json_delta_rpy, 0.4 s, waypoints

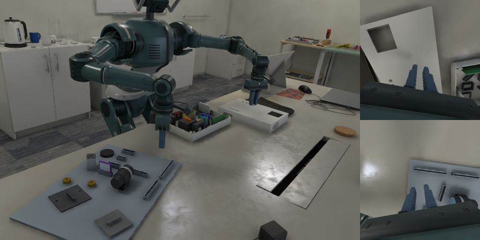R 489 -374 97, 0 1 -100, 65 -76 -1, 21. L 509 273 104, 1 0 -100, -44 -90 -1, 16. Base. Camera 1093 -1048 578, -57 72 -40, 76 64 7

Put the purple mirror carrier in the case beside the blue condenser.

{"right": {"position": {"x": -64.8, "y": -154.6, "z": -0.7}, "rotation": {"roll": 0.1, "pitch": 0.5, "yaw": -17.3}}, "left": {"position": {"x": 0.1, "y": 0.0, "z": -0.2}}, "base": {"forward": 0.0, "left": -0.1, "turn_left": 0.0}}
